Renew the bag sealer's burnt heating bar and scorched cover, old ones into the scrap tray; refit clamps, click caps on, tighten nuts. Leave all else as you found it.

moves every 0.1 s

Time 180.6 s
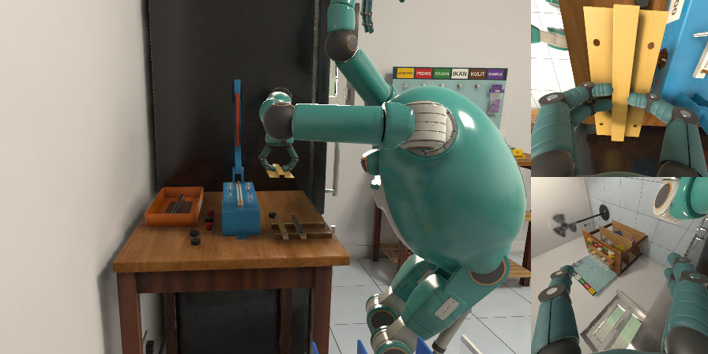C512 R597441605555572543427566483126t500425646i512574647m488574647e554471561 L510567572499600500400499490016t500518629i512485630m488485631e510522500

L479495445
L476500444
L469503449499500499500
L462505456
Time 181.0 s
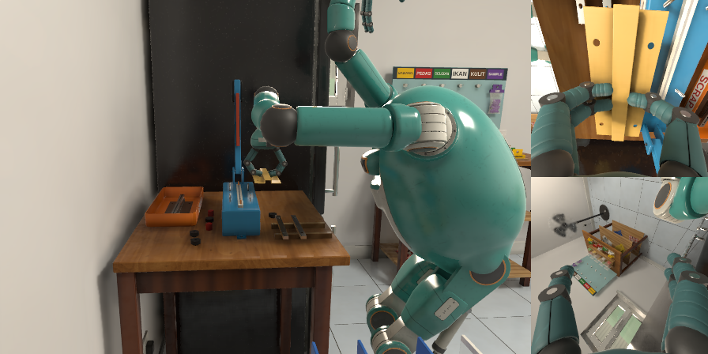C512 R596441604555572543427566483126t500425646i512574647m488574647e554471561 L498567549500600500400500490016t500518629i512485630m488485631e509522478

L459507465
L460508473
L469506482
L480504489
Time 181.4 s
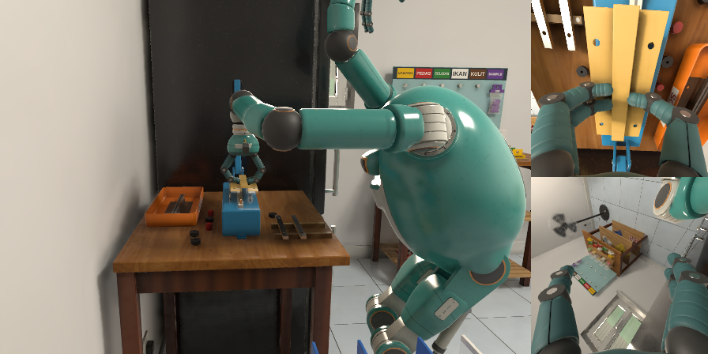C512 R596441604555572543427566483126t500425646i512574647m488574647e554471561 L483570538501600500400501490016t500518629i512485630m488485631e510523470

L489501494
hold
L499500499
hold
Lm500506497
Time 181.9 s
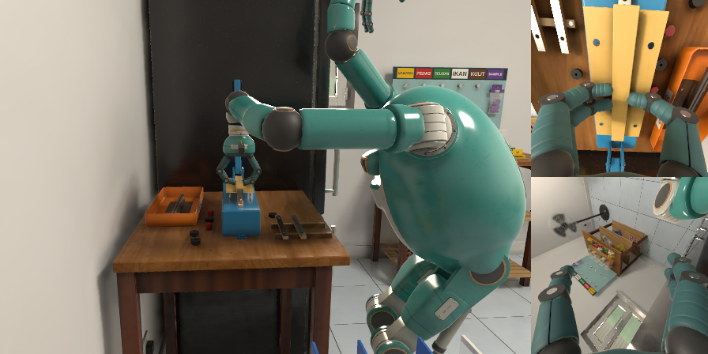C512 R596441604555572543427566483126t500425646i512574647m488574647e554471561 L481570537500600500400500490016t500518629i512485630m488485631e510523469

hold
hold
L500504501501500499500
L500508502502500498500
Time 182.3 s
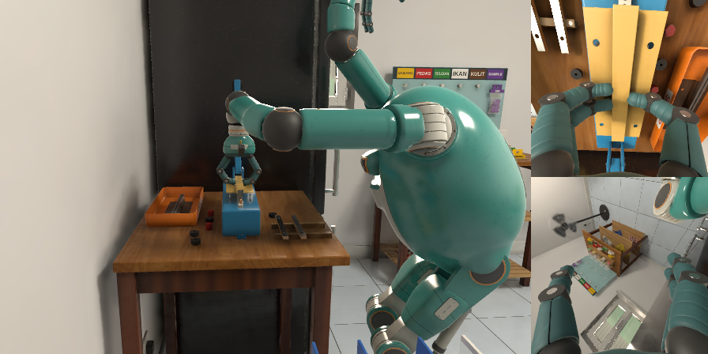C512 R596441604555572543427566483126t500425646i512574647m488574647e554471561 L481571537501600500400501490016t500518629i512485630m488485630e510524469

L500509501502500498500
L500507501
hold
L501501500
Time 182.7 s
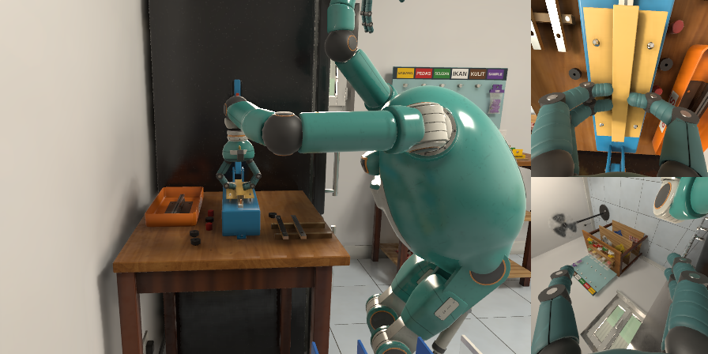C512 R596441604555571543427566483126t500425646i512574647m488574647e554471561 L481574538503600502401503490016t500518629i512485630m488485630e510526469

hold
hold
L500504500
L500508500
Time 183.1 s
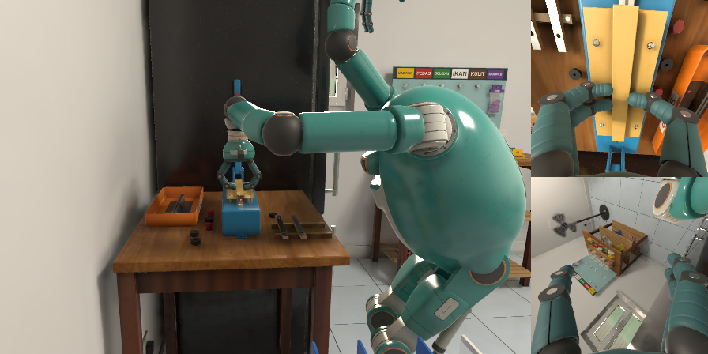C512 R596441604555571543427566483126t500425646i512574647m488574647e554471561 L481574538502600502401503490016t500518629i512485630m488485630e510526469

L500511500
L500510500t500496498i500504498m500504498
L500506500t500499499i500501499m500501499
L500502500t500501500i500499500m500499500
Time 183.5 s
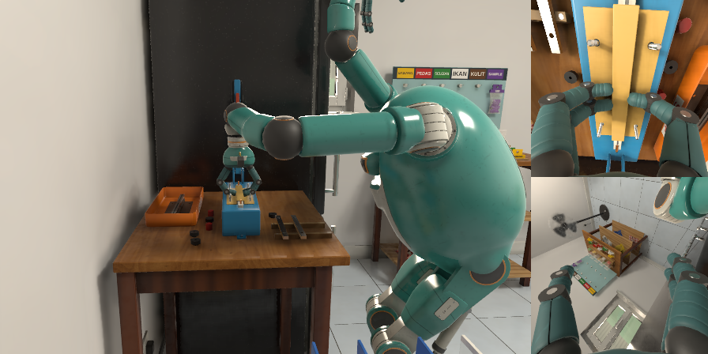C512 R596441604555571543427566483126t500425646i512574647m488574647e554471561 L481578538502600502401503490017t500519629i512485630m488485630e510528469

Lt500502500i500498500m500498500
Lt500503500i500497500m500497500
Lt500504500i500496500m500496500
Lt500504500i500496500
Lt500504500
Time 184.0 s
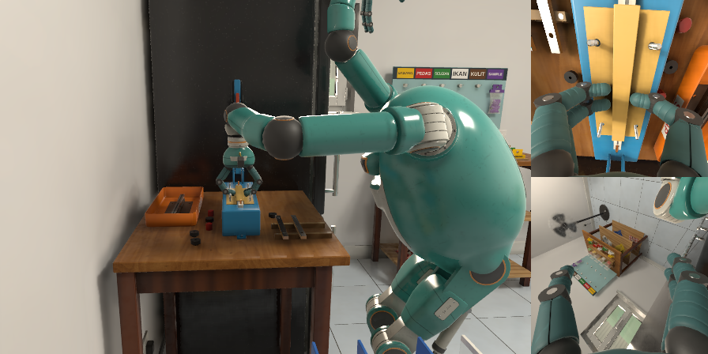C512 R596441604555571543427566483126t500425646i512574647m488574647e554471561 L481578538502600502401503490025t500522628i512481630m488481631e510528469

hold
Lt500502501
hold
Lt500501501
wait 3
Lt500500501
hold
hold
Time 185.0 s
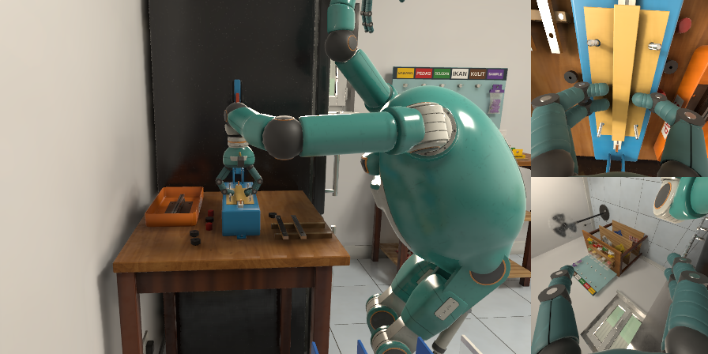C512 R596441604555571543427566483126t500425646i512574647m488574647e554471561 L481578538502600502401502490028t500525629i512479630m488480631e510528468

L500485500500501500500
L503471497500505500500
L513469487500521502500t500498500i500499500m500498500
L523477475500539503500
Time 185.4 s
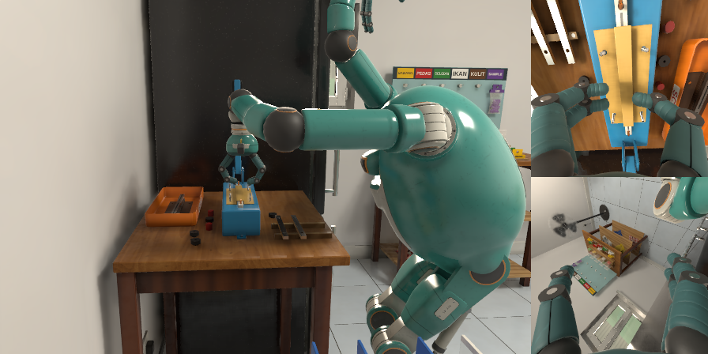C512 R596441605555572543427566483126t500425646i512574647m488574647e554471561 L485568534500600502401500512028t500524629i512479630m488479631e511523466

L529487468499549504500
L531496466498552504500
L531500467498553504500e516496462
L531501467497553503500e519493461
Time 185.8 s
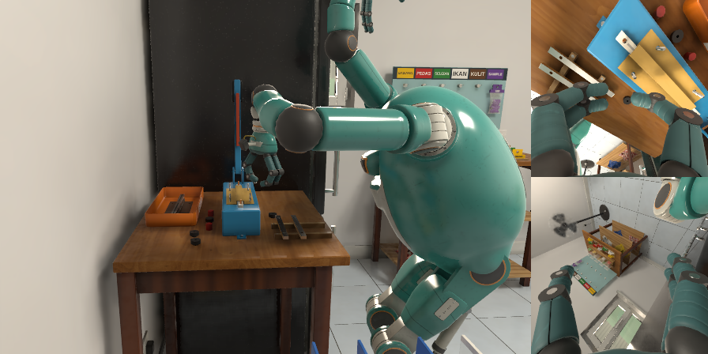C512 R596441604555571543427566483126t500425646i512574647m488574647e554471561 L498566520494600501437496578028t500523629i512478630m488478631e517521449

L531503466496553503500
L530509468495550503500
L521524478496535502500
L510535490498518501500
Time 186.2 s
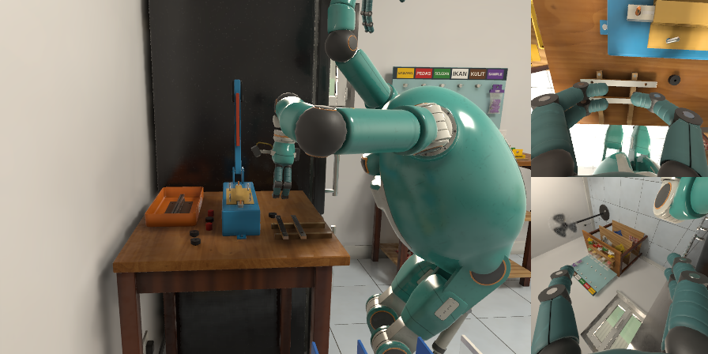C512 R597441604555572543427566483126t500425646i512574647m488574647e554471561 L509573508489599500494500600028t500523629i512478630m488478631e525521435

L503533497499507500500
L501522499
L500511500
L500505500
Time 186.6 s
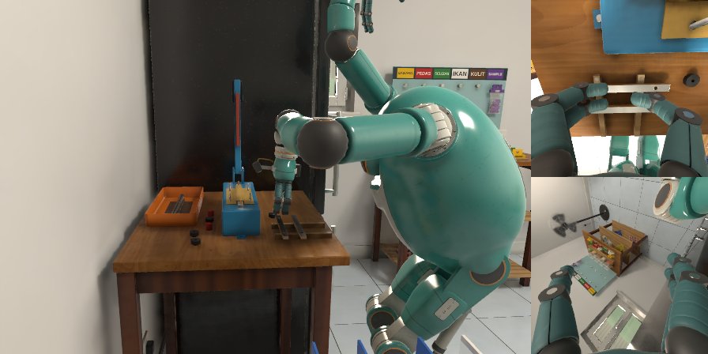C512 R596441604555572543427566483126t500425646i512574647m488574647e554471561 L509581508489599500497500600028t500523629i512478630m488478631e526526434

hold
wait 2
Lt500503503i500496503m500497503
Lt500521510i500478511m500479511
Lt500551509i500448511m500448511
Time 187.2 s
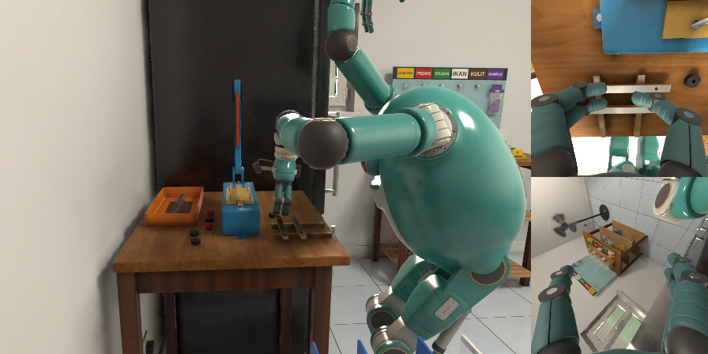C512 R596441604555572543427566483126t500425646i512574647m488574647e554471561 L509582508490599500497500600037t500527633i512473634m488474634e526526434

Lt500569497i500430498m500430498
Lt500560487i500439487m500438487
hold
Li500485491
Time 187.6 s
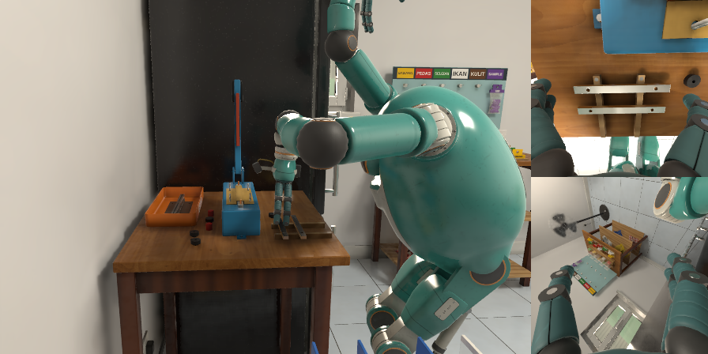C512 R596441604555571543427566483126t500425646i512574647m488574647e554471561 L509582508490599500497500600126t500597629i512403632m488402632e526526434

Lt500505496
Lm500499499
L500507502t500499501i500502501m500501500
L500520504t500496503i500504503m500503502
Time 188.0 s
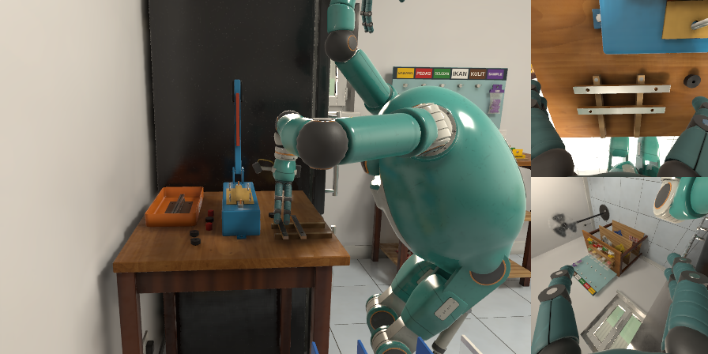C512 R596441604555572543427566483126t500425646i512574647m488574647e554471561 L509583508489599500497500600126t500602626i512398629m488398629e526527434

L501527504t500493507i500508505m500508505
L500524502501500500500i500501501m500502502
L500516501t500498502i500503502m500503502
Lt500496503i500503501m500503501
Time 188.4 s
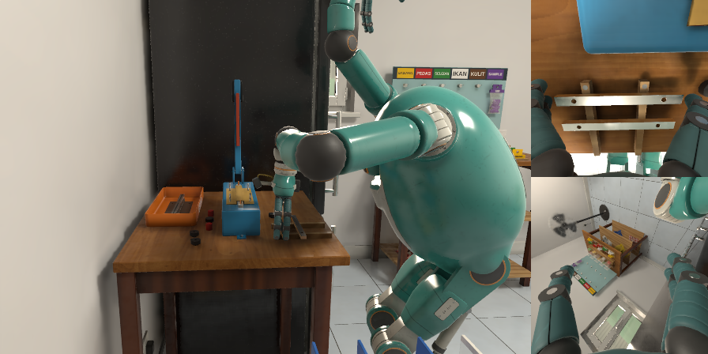C512 R596441604555571543427566483126t500425646i512574647m488574647e554471561 L509592509490599500497500600126t500596632i512403632m488402632e526532435

Lt500494504i500505502m500509505
Lt500494505i500505502m500504502
Lt500499501i500505504m500499500
Lt500498501i500501501m500502501
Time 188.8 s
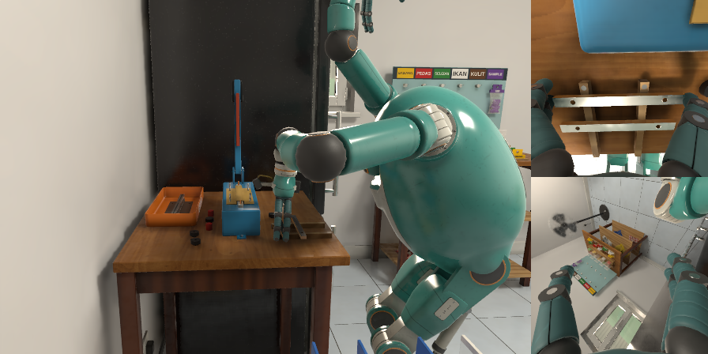C512 R596441604555572543427566483126t500425646i512574647m488574647e554471561 L509592509490599500497499600126t500593634i512409635m488406634e526533435

Lt500495503i500503502m500506503
Lt500491505i500505503m500509506
Lm500508505
Lt500491505i500505502m500509505
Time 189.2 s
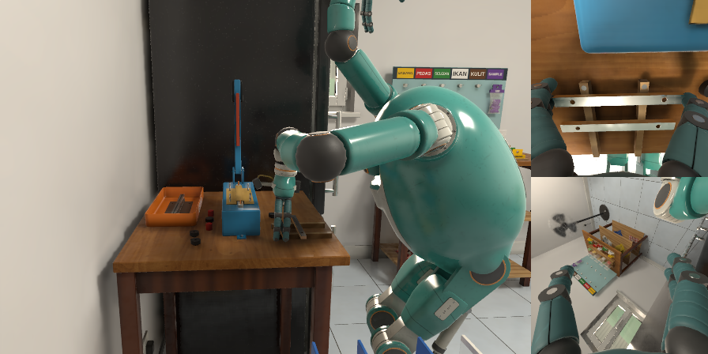C512 R596441604555572543427566483126t500425646i512574647m488574647e554471561 L509592509490599500497499600126t500591635i512413638m488406634e526532435

hold
Li500502501m500510506
L500500500t500493504
L500499500m500510506
L500498500
L500492500
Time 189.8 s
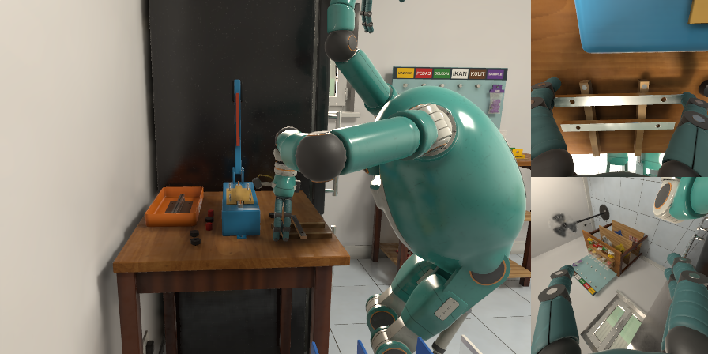C512 R596441604555571543427566483126t500425646i512574647m488574647e554471561 L509592509490599500497499600126t500590635i512416639m488406634e526532435

L500484500
L500472500
L500458500m500511506e498475502
L494452504
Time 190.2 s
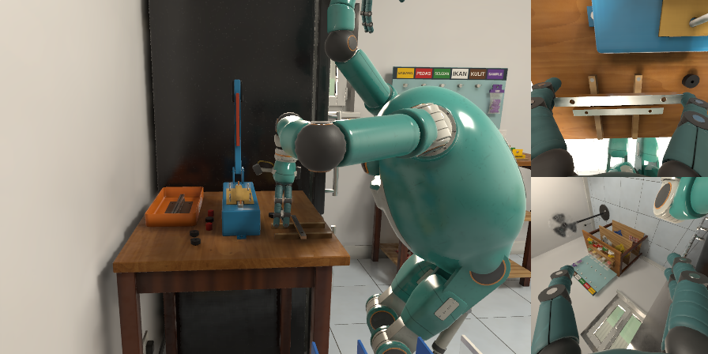C512 R596441604555571543427566483126t500425646i512574647m488574647e554471561 L509580509490599500497499600126t500590635i512416640m488406634e525526435

L483456512
L472471522
L461489530
L455501534t500494504m500512507
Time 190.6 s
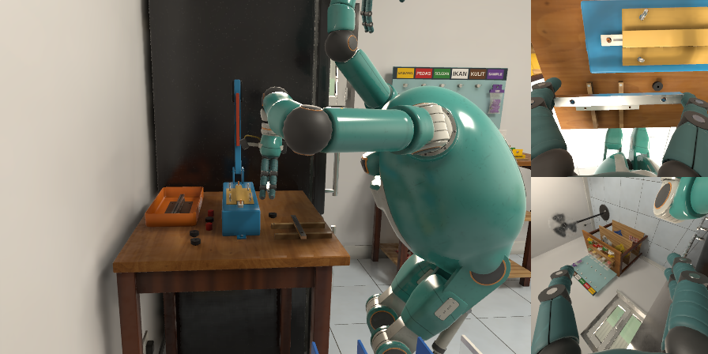C512 R596441604555571543427566483126t500425646i512574647m488574647e554471561 L498567518490600500497499600126t500591635i512416640m488407634e519521445

L454505535
L455505534
L459505531
L467505524
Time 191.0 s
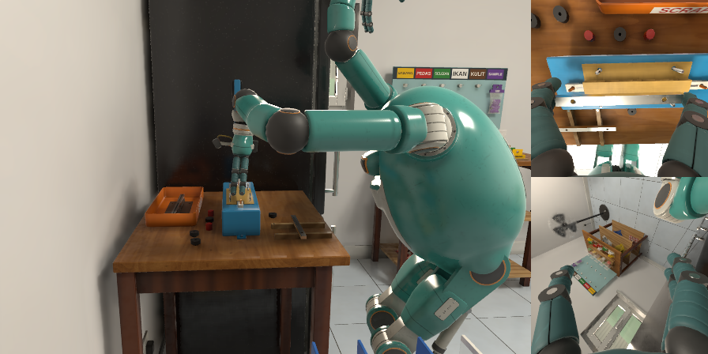C512 R596441604555572543427566483126t500425646i512574647m488574647e554471561 L479569532491600500497500600126t500591635i512416640m488408635e511524463

L477503516
L487502509
L494501505
L498501502500500501500
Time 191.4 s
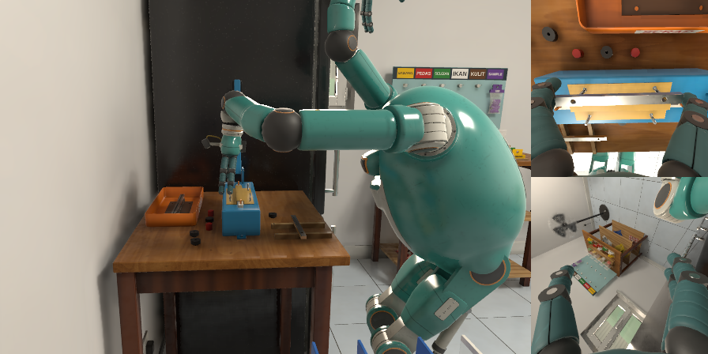C512 R596441604555571543427566483126t500425646i512574647m488574647e554471561 L472570537490600500497499600126t500592635i512416640m488408635e510524470

hold
hold
hold
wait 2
L500504500
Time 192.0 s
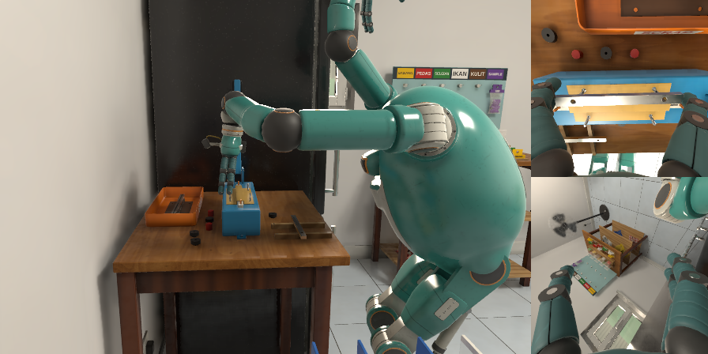C512 R596441604555571543427566483126t500425646i512574647m488574647e554471561 L472570537490599500497499600126t500592635i512416640m488408635e510524470

L500507500
L500508501
L500507501
hold
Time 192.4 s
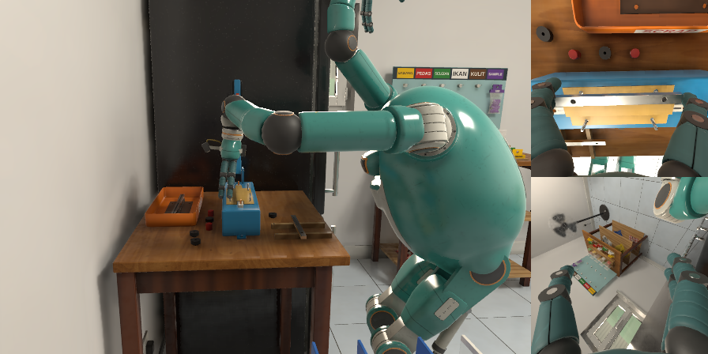C512 R596441604555571543427566483126t500425646i512574647m488574647e554471561 L472573537490599500497499600126t500592635i512416640m488408635e510525470

hold
hold
L500504499t500494503m500512506
L500508499
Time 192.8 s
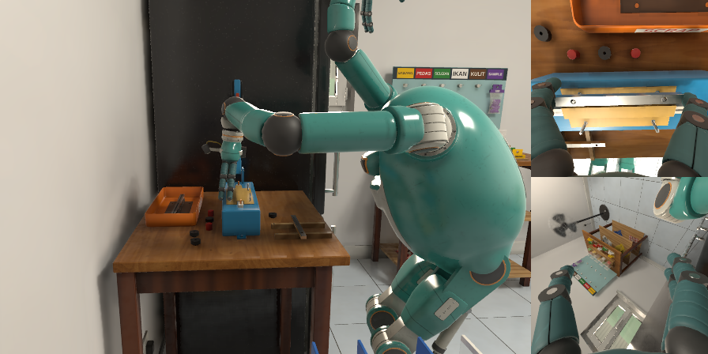C512 R596441604555572543427566483126t500425646i512574647m488574647e554471561 L472575537490599500497499600126t500592635i512416640m488408635e510526470

L500510500
L500508501t500495503m500508505
L500505500t500498502m500502502
L500502500501500500500t500501500i500499499m500499499
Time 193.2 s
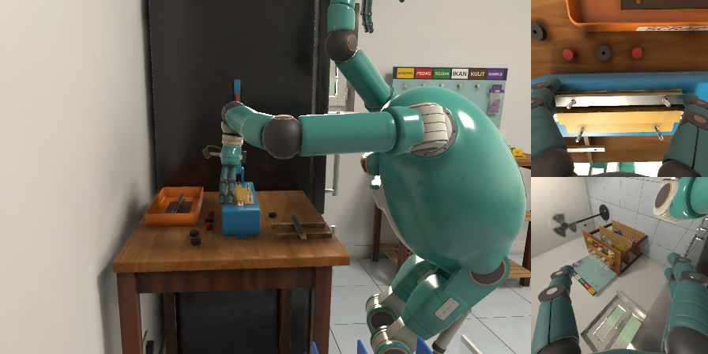C512 R596441604555572543427566483126t500425646i512574647m488574647e554471561 L472577537490599500497500600126t500593634i512415639m488407635e510528470

Lt500502499i500498499m500498499
Lt500503497i500497498m500496498
Lt500504496i500495497m500495497
Lt500505495i500488493m500495497
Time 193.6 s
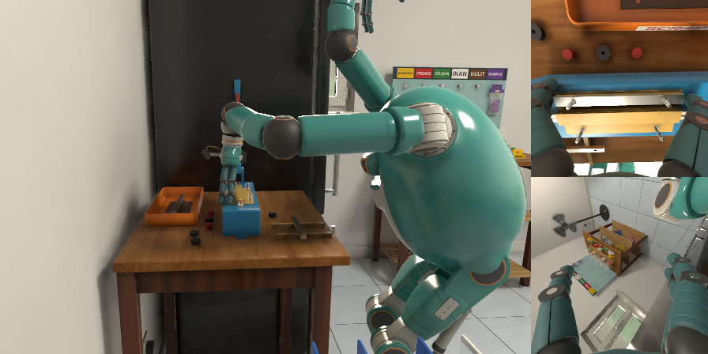C512 R596441604555571543427566483126t500425646i512574647m488574647e554471561 L472577537490599501497499600126t500596631i512412637m488403632e510528469

Li500486491m500498498
Lm500499499
Li500496497
Li500498499
hold
hold
Lm500498499
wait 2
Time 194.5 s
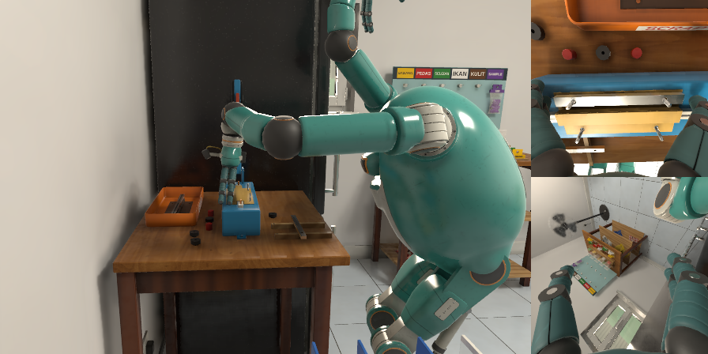C512 R596441604555571543427566483126t500425646i512574647m488574647e554471561 L472577537490599501497499600126t500599628i512401631m488401631e510528469

L501485499
L505471497
L519470490500499498500
L535479481500497495500
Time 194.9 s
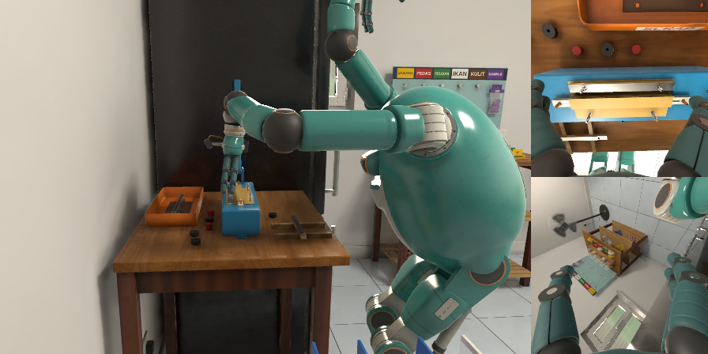C512 R596441605555572543427566483126t500425646i512574647m488574647e554471561 L476569535491600501497499600126t500599628i512401631m488401631e510524467

L545489474500496494500
L549496472500496494500e512497464
L551500472500496493500e514497463
L551500473501496493500
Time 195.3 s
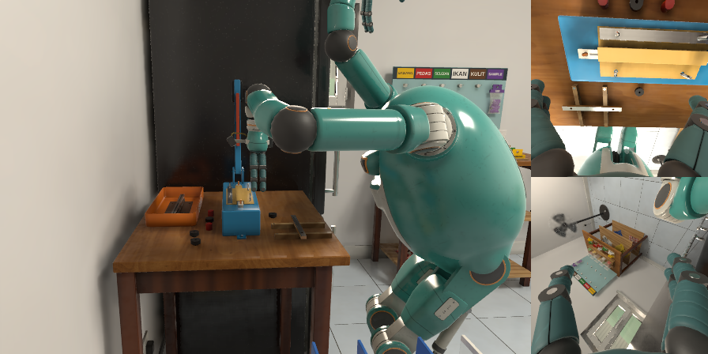C512 R596441604555571543427566483126t500425646i512574647m488574647e554471561 L493565525497600501491499600126t500599628i512401631m488401631e515522452

L551501472500496493500
L550502472500497493500
L545511475500497493500
L539522479500497494500
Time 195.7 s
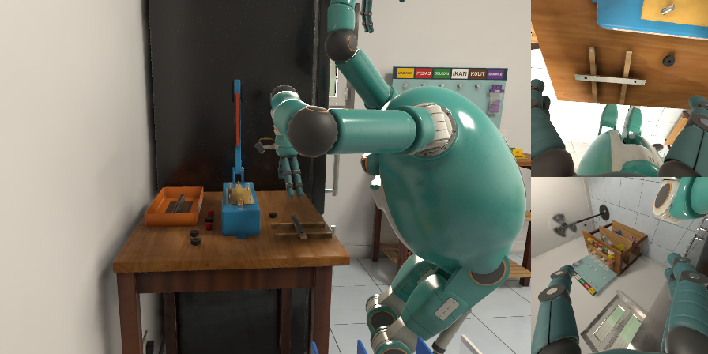C512 R596441604555572543427566483126t500425646i512574647m488574647e554471561 L517567512507600502485499599126t500599628i512401631m488401631e523522438

L524534487500498496500
L509539495
L501532500
L500521501
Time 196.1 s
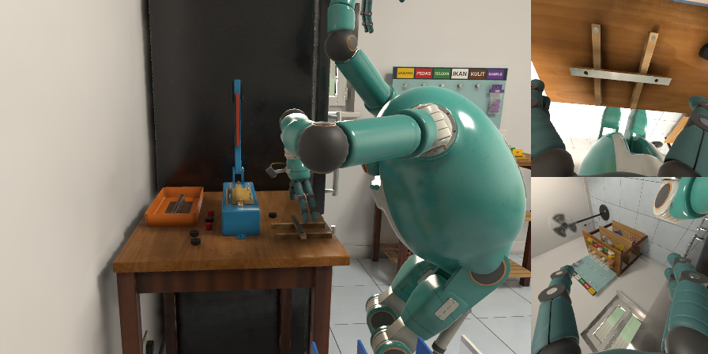C512 R596441604555571543427566483126t500425646i512574647m488574647e554471561 L523582509510599502484500599126t500599628i512401631m488401631e526529434

L500511500
L500505500
hold
hold
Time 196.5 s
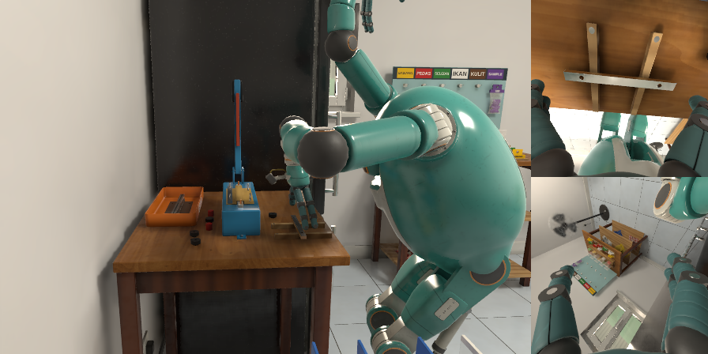C512 R596441604555572543427566483126t500425646i512574647m488574647e554471561 L524585509510599502484500599126t500599628i512401631m488401631e526530434

hold
L499510502e499502502
L499519503t500496504i500504502m500504502
L500519502t500495505i500511507m500511507
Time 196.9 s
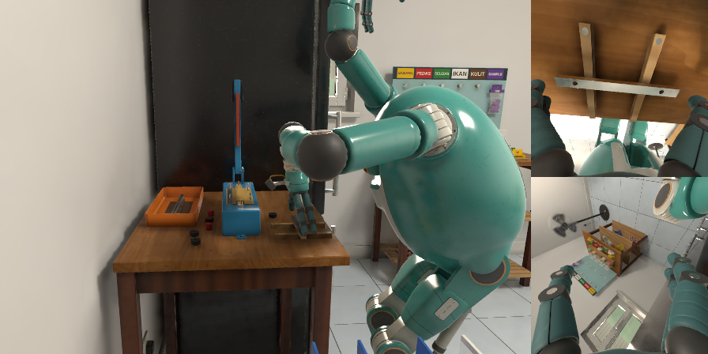C512 R596441604555571543427566483126t500425646i512574647m488574647e554471561 L523590510510599502484500599126t500598630i512403632m488403632e526532435

L501514501t500495505
L500507500t500493505i500505503m500505503
L500503500t500497502i500497498m500503502
L500501500t500494504i500500499m500503502
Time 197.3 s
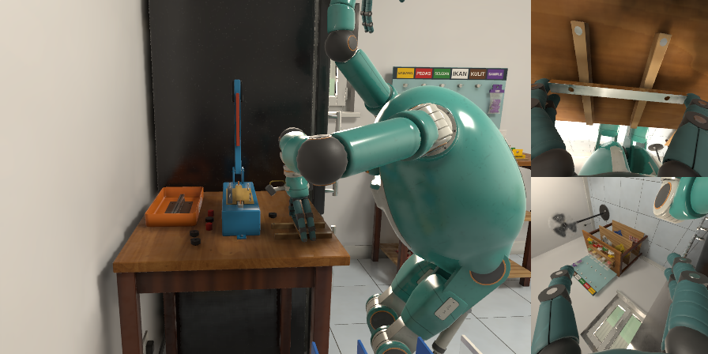C512 R596441604555571543427566483126t500425646i512574647m488574647e554471561 L523593510510599502484500599126t500594633i512406634m488411637e526534435

Lt500492505i500504502m500506503
Lt500490506i500509505m500508504
hold
Li500510506m500505502
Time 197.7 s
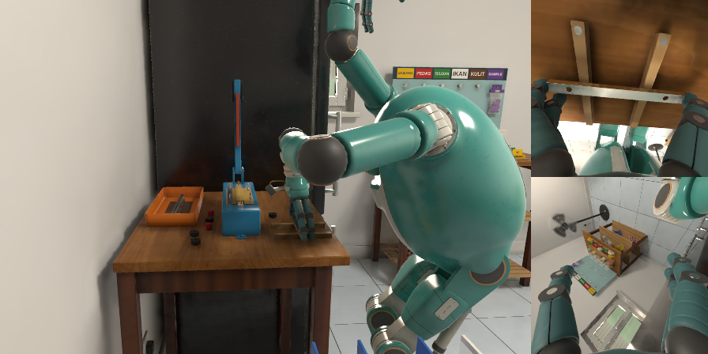C512 R596441604555571543427566483126t500425646i512574647m488574647e554471561 L523593510510599502484499599126t500592635i512407634m488419641e526534435

Lt500493504
Li500511506
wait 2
L500500500
hold
L500498500
L500496500t500494504i500511507
L500488500
